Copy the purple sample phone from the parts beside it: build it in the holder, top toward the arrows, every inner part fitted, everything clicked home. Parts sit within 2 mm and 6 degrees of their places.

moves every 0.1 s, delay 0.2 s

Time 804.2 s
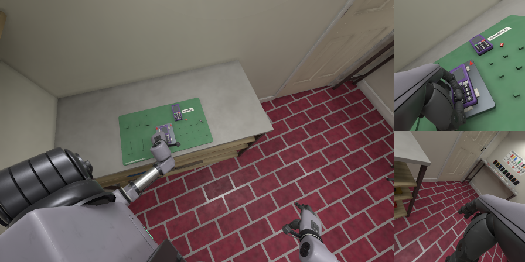C568 R605689225500600500571500571096t515488623i526605624m505606625r484606622l460602603e553636135 L456714319505600502541500409000t515463609i521446610m505455564r488458557l472461552e417647231 E545568

Li500499500
Lt500501500
Lt500502500i500498500
Lt500504500i500495500m500501504r500501504l500501503
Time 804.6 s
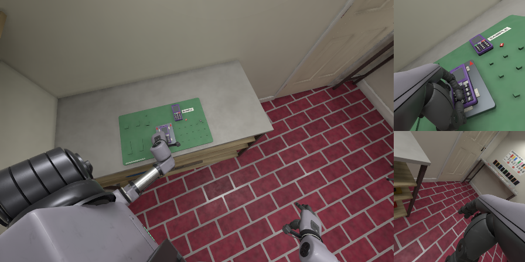C568 R605689225500600500571500571096t515488623i526605624m505606625r484606622l460602603e553636135 L456714319505600502541500409000t515464609i521446610m505455564r488458557l472461552e417647231 E545568

Lt500503500m500501507r500502506l500501505
Li500497499m500501507r500502507
Lm500500505r500501505l500501505
Lm500500503
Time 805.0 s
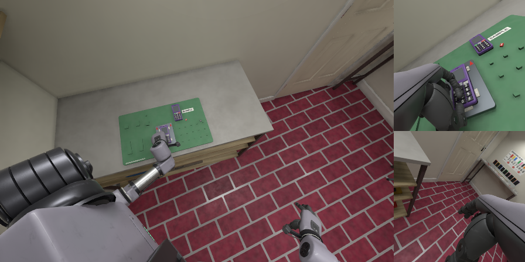C568 R605689225500600500571500571096t515488623i526605624m505606625r484606622l460602603e553636135 L456714319505600502541500409003t515467609i522441610m505457570r489459561l473462555e417647231 E545568

L500498500m500500502r500500502
L500495500
L500494504502500501500
L500496510506500503500
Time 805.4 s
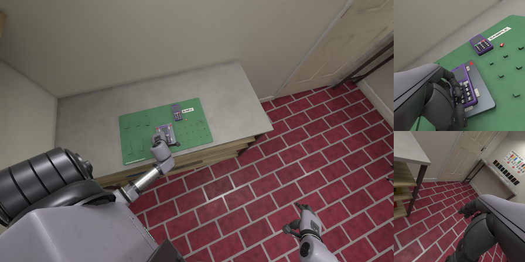C568 R605689225500600500571500571096t515488623i526605624m505606625r484606622l460602603e553636135 L456713319505600502541500409004t515467609i522441609m505457574r489460566l473462559e417646231 E545568

L501500511507500503500t500499499
L501504506
L500507502
L499508500
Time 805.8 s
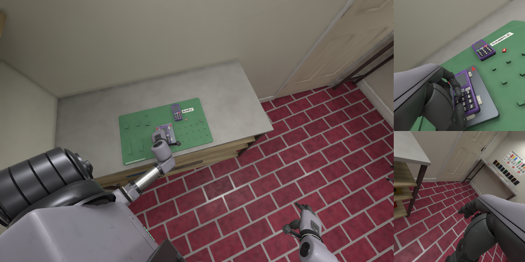C568 R605689225500600500571500571096t515488623i526605624m505606625r484606622l460602603e553636135 L456713323501600509541508409003t515467608i522441609m505457574r489460566l473462559e418647232 E545568

L500506500
L499505499t501500501
Lt501501502
hold
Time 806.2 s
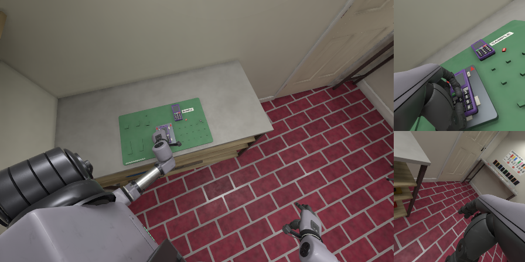C568 R605689225500600500571500571096t515488623i526605624m505606625r484606622l460602603e553636135 L456715323502600509541508409003t515466607i522441609m505457574r489460566l473462559e418647233 E545568

Lt500501503
L500501500t500503503i500498500
L500497500t500504503
L503490503500502501500i500498500
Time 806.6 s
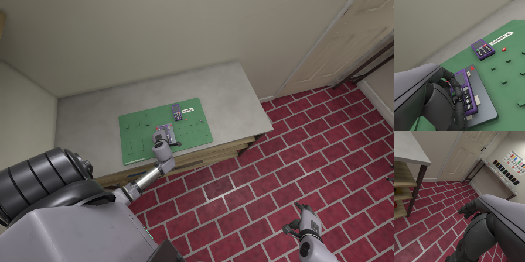C568 R605689225500600500571500571096t515488623i526605624m505606625r484606622l460602603e553636135 L456714323502600509541508409003t515466608i522440609m505457574r489460566l473462559e418647233 E545568

L508480510500506500500
L517477523499513499500t500500499
L527480537498521499500t500499499
L535487547497527500500
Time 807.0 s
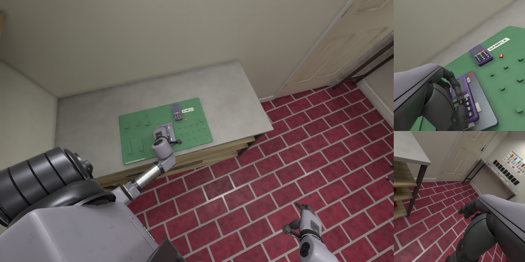C568 R605689225500600500571500571096t515488623i526605624m505606625r484606622l460602603e553636135 L460708328503600508532507406007t516470610i522439609m505457574r489460566l473462559e418648236 E545568

L540494551497531500500
L539501550497530500500
L534507544497526500500
L526513534498521500500
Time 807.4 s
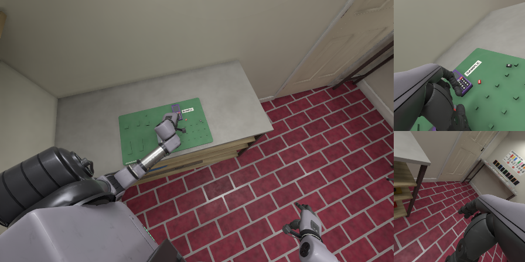C568 R605689225500600500571500571096t515488623i526605624m505606625r484606622l460602603e553636135 L476705348505600502491503400007t516469609i522439609m505457574r489460566l473462559e422650257 E545568

L517518522499514500500
L509518511499507500500
L503511504
L500505500
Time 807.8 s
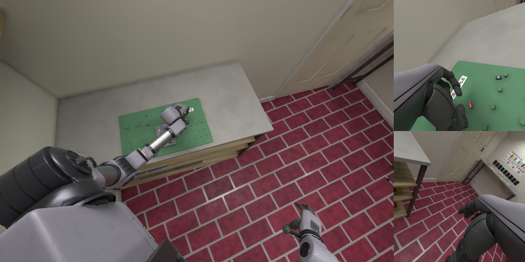C568 R605689225500600500571500571096t515488623i526605624m505606625r484606622l460602603e553636135 L484711358504600498469500405006t516469609i522439609m505457574r489460566l473462559e430650269 E545568

L500502499500500499500
hold
hold
L500509500
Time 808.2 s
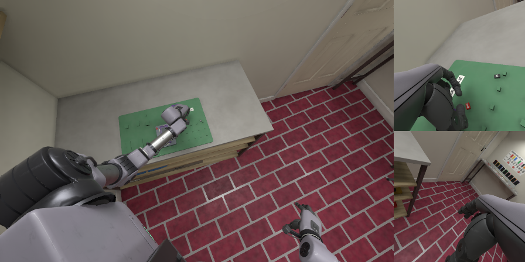C568 R605689225500600500571500571096t515488623i526605624m505606625r484606622l460602603e553636135 L484713358505600498469500405006t516469609i522439609m505457574r489460566l473462559e430650269 E545568

L500517499
L500517499500499500500
L500513499
L500508500
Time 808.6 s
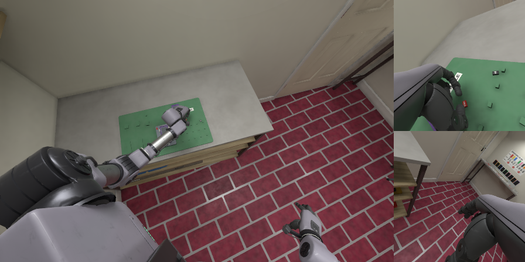C568 R605689225500600500571500571096t515488623i526605624m505606625r484606622l460602603e553636135 L484718358505600498469500405006t516469609i522439609m505457574r489460566l473462559e432650269 E545568

hold
hold
hold
Lt500497500i500503500
Lt500495500i500505500
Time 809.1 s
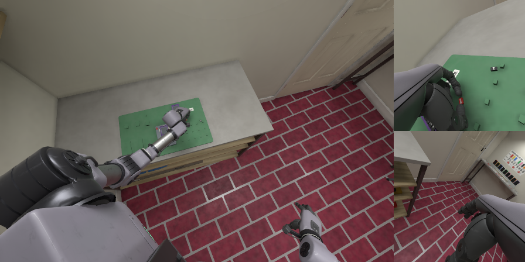C568 R605689225500600500571500571096t515488623i526605624m505606625r484606622l460602603e553636135 L484720358505600498469500405006t516469609i522439609m505457574r489460566l473462559e433650269 E545568

hold
Lt500496500i500505500
Lt500502500i500501500
Lt500499498i500503498m500500499r500500499
Lt501497497i500503497m500500497r500500497l500500497
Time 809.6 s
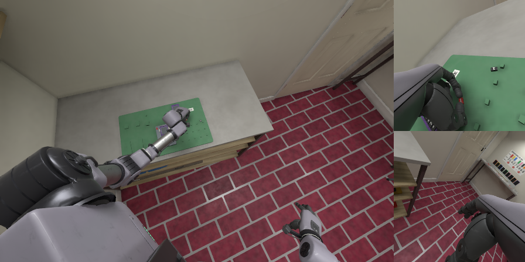C568 R605689225500600500571500571096t515488623i526605624m505606625r484606622l460602603e553636135 L484720358505600498469500405000t515465609i522443610m505457574r489460566l473462559e433650269 E545568

hold
L500497500t501496499i500504499m500500497r500500497
L500493500t500496499m500500497r500500497l500500498
L499487499500501500500m500500497l500500498
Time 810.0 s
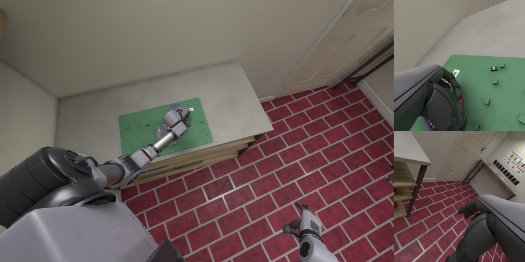C568 R605689225500600500571500571096t515488623i526605624m505606625r484606622l460602603e553636135 L484720358505600498469500405001t516466608i522443609m505457571r489460563l473462557e433650269 E545568

L497479497500503500500i500504498m500500497r500500497l500500498
L491474491500508500500
L483470483500516500500m500500497r500499498l500499498
L475475475500522500500
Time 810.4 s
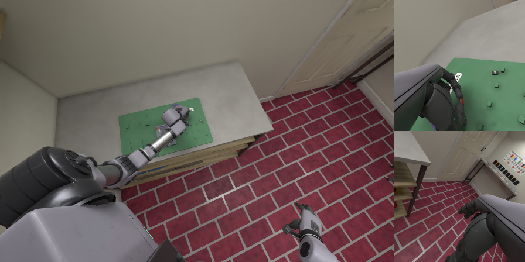C568 R605689225500600500571500571096t515488623i526605624m505606625r484606622l460602603e553636135 L483713357505600498466500406000t515466608i522444610m505456568r489460560l473462554e427650268 E545568

L471483471499526500500
L470492468499529500500t501496498m500499499r500499499l500499499
L470498468499530500500
L471504469499528500500
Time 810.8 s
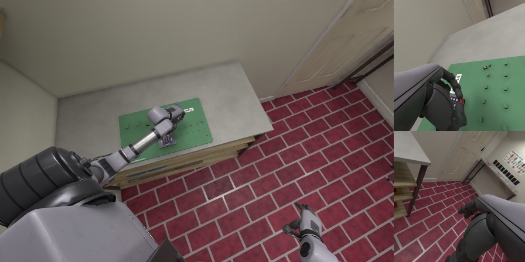C568 R605689225499600500571501571096t515488623i526605624m505606625r484606622l460602603e553636135 L473704347504600497438500422000t515465608i522444610m505456565r488459559l473461553e402642267 E545568

L475508474499524499500
L481513479499518499500
L486518486499513499500
L492518492499507500500
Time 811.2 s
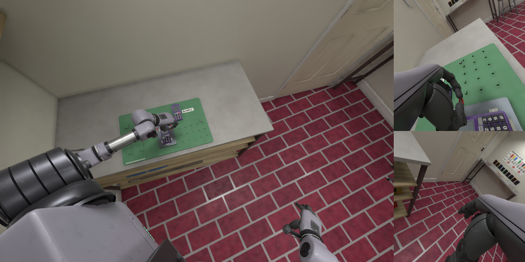C568 R605689225500600500571501571096t515488623i526605624m505606625r484606622l460602603e553636135 L462705334502600496413500451001t515466608i522444610m505456564r488458558l472461552e386631269 E545568

L497514497
L499510499
hold
hold
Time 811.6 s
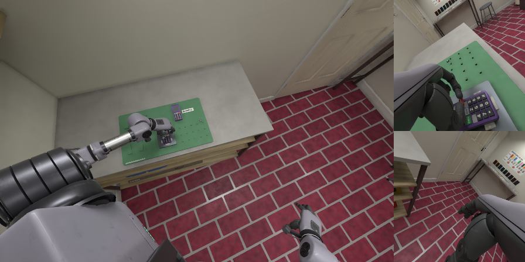C568 R605689225500600500571500571096t515488623i526605624m505606625r484606622l460602603e553636135 L459712331502600495409500459001t515466608i522444610m505456564r488458558l472461552e387632268 E545568

hold
hold
L500501500
L500502500
L500503499
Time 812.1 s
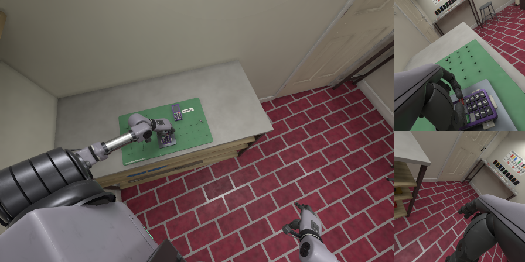C568 R605689225500600500571500571096t515488623i526605624m505606625r484606622l460602603e553636135 L458713331502600495409500459001t515466608i522444610m505456564r488458558l472461552e387632268 E545568

L500504499
L500503500
hold
hold
